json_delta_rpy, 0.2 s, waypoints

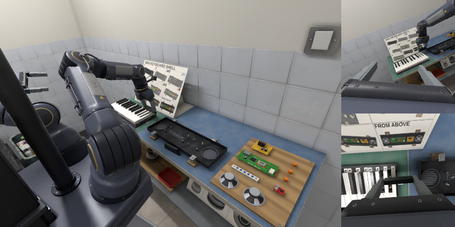R 512 84 81, 17 -4 -99, -21 -98 0, 75. L 216 487 296, 87 -44 -22, -49 -78 -38, 110. Base. Camera -137 -533 546, 70 51 -51, 54 -84 -10

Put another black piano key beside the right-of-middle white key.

{"right": {"position": {"x": 0.4, "y": 11.5, "z": 0.6}, "rotation": {"roll": -0.1, "pitch": 0.0, "yaw": 17.6}, "grip": 0.60}, "left": {"position": {"x": 0.3, "y": -0.1, "z": 0.0}, "rotation": {"roll": 0.1, "pitch": 0.0, "yaw": 0.0}}, "base": {"forward": 0.4, "left": 0.9, "turn_left": 0.0}}
